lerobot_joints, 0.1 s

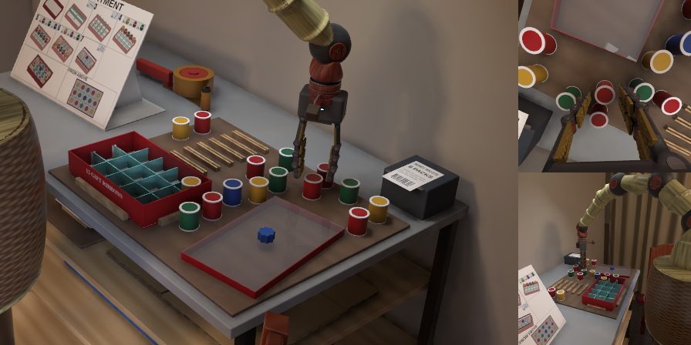R joints 31 51 25 57 0 46 -55, 661 -373 74, 0 1 -100, -41 91 1, 53. Torso joints 330. Base. Camera -626 -1236 913, 69 54 -49, 64 -76 7
{"j1.pos": 30.7, "j2.pos": 51.1, "j3.pos": 25.4, "j4.pos": 57.4, "j5.pos": 0.4, "j6.pos": 46.2, "j7.pos": -55.5, "grip.pos": 40, "t1.pos": 329.6, "forward.pos": 0.0, "left.pos": 0.0, "turn_left.pos": 0.0}

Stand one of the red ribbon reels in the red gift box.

{"j1.pos": 30.8, "j2.pos": 51.8, "j3.pos": 25.6, "j4.pos": 57.1, "j5.pos": 0.4, "j6.pos": 45.4, "j7.pos": -55.5, "grip.pos": 23, "t1.pos": 329.7, "forward.pos": 0.2, "left.pos": 0.0, "turn_left.pos": 0.0}
